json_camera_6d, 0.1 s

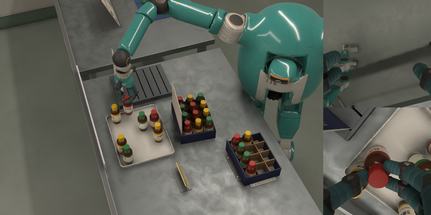R -154 -44 2014, 3 65 76, 89 33 -32, 15, tips 0 -17 145, 12 15 146, -12 15 146. L 961 1 1721, 4 66 75, -9 75 -65, 90, tips 0 54 146, 12 -53 147, -12 -53 147. Base. Camera 1619, -4 -66 -75
{"right": {"position": [-0.154, -0.044, 2.014], "rotation": [0.456, -0.686, 0.567, 0.889, 0.330, -0.317], "gripper": 0.015, "thumb": [0.000, -0.017, 0.145], "index": [0.012, 0.015, 0.146], "middle": [-0.012, 0.015, 0.146]}, "left": {"position": [0.961, 0.001, 1.721], "rotation": [0.995, 0.039, -0.088, -0.087, 0.754, -0.651], "gripper": 0.090, "thumb": [0.000, 0.054, 0.146], "index": [0.012, -0.053, 0.147], "middle": [-0.012, -0.053, 0.147]}, "base": [0.000, 0.000, 0.000]}

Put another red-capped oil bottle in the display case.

{"right": {"position": [-0.155, -0.073, 1.979], "rotation": [0.456, -0.687, 0.566, 0.889, 0.330, -0.316], "gripper": 0.001, "thumb": [0.000, -0.002, 0.139], "index": [0.012, 0.003, 0.141], "middle": [-0.012, 0.002, 0.141]}, "left": {"position": [0.961, 0.001, 1.721], "rotation": [0.995, 0.040, -0.087, -0.087, 0.755, -0.650], "gripper": 0.090, "thumb": [0.000, 0.054, 0.146], "index": [0.012, -0.053, 0.147], "middle": [-0.012, -0.053, 0.147]}, "base": [0.000, 0.000, 0.000]}
